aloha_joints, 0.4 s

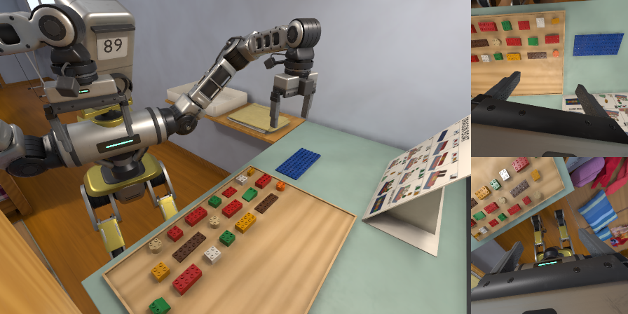R joints 158 20 -106 95 -27 97 -110, 271 -45 319, 0 0 -100, 0 -100 0, 110. L joints -11 136 22 76 133 -104 5, 386 413 297, 0 0 -100, 0 100 0, 110. Torso joints 218. Base. Camera 793 -50 563, -69 47 -56, 56 83 1
[-0.191, 2.370, 0.380, 1.329, 2.326, -1.816, 0.096, 1.00, 2.751, 0.355, -1.845, 1.663, -0.475, 1.697, -1.925, 1.00, 0.218, 0.000, 0.000, 0.000]

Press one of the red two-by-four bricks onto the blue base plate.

[-0.094, 2.335, 0.283, 1.368, 2.297, -1.817, 0.043, 1.00, 2.752, 0.354, -1.845, 1.660, -0.474, 1.699, -1.925, 1.00, 0.217, 0.000, 0.000, 0.000]
